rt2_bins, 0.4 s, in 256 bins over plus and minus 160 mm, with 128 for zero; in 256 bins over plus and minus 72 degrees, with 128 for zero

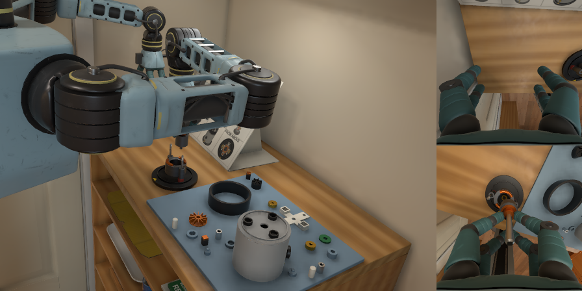R 452 -26 160, -1 -1 -100, 8 -100 1, 12, tips 18 -14 130, 19 14 130, -19 5 130, -19 -5 131. L 584 235 160, 0 0 -100, -31 -95 1, 91, tips 18 53 131, 19 -54 131, -19 -53 131, -19 53 131. Base. Camera -208 -672 577, 71 55 -44, 65 -75 10

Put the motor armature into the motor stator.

0 127 134 113 128 128 128 255 128 128 128 128 128 128 128 128 128 128 128 128 128 128 128 128 128 128 47 128 128 128 128 128 128 128 128 128 128 128 128 128 128 128
